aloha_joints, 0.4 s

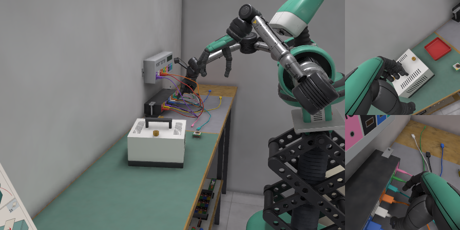R joints 113 39 -116 90 -117 83 -27, 638 -261 61, 41 11 -91, 2 -99 -11, 40, tips 15 10 124, 15 88 125, 7 43 74, -10 40 66, -21 39 60. L joints -29 85 85 131 94 -97 36, 373 332 308, 0 0 -100, -100 0 0, 61, tips 15 -9 125, 21 -85 126, 4 -85 125, -12 -86 122, -27 -87 110. Torso joints 189. Base. Camera 210 1541 538, 24 -92 -30, -97 -26 1
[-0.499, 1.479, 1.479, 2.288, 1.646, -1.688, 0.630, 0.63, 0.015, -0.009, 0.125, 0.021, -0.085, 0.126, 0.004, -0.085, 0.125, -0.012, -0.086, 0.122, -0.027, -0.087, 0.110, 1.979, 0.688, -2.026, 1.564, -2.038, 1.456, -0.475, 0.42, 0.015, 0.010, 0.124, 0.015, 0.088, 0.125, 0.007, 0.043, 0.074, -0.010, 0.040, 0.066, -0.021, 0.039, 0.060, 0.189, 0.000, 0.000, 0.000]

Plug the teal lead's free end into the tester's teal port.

[-0.500, 1.479, 1.479, 2.288, 1.646, -1.688, 0.629, 0.63, 0.015, -0.009, 0.125, 0.021, -0.084, 0.126, 0.004, -0.084, 0.125, -0.012, -0.086, 0.122, -0.027, -0.087, 0.109, 1.976, 0.687, -2.027, 1.558, -2.040, 1.451, -0.479, 0.16, 0.015, 0.027, 0.124, 0.015, 0.068, 0.125, 0.007, 0.043, 0.074, -0.010, 0.040, 0.066, -0.021, 0.039, 0.060, 0.189, 0.000, 0.000, 0.000]
